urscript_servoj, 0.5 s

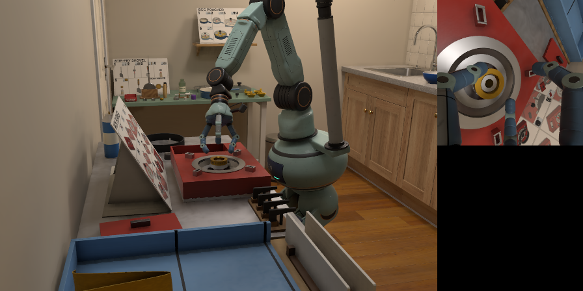R joints -22 7 126 77 28 -57, 380 292 135, 23 63 -74, 94 4 33, 73, tips 0 -44 147, 38 22 147, -39 23 147. Torso joints 180. Base. Camera 806 1535 535, -31 -91 -29, -95 32 0
servoj([-0.3774, 0.1146, 2.2026, 1.3384, 0.4853, -0.9894])
rq_move(124)
set_thumb([0.000, -0.044, 0.147])
set_index([0.038, 0.022, 0.147])
set_middle([-0.039, 0.023, 0.147])
set_torso([0.180])
set_base([0.000, 0.000, 0.0000])

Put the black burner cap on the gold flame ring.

servoj([-0.3828, 0.0994, 2.1974, 1.3002, 0.4864, -0.9435])
set_base([-0.001, 0.002, 0.0000])
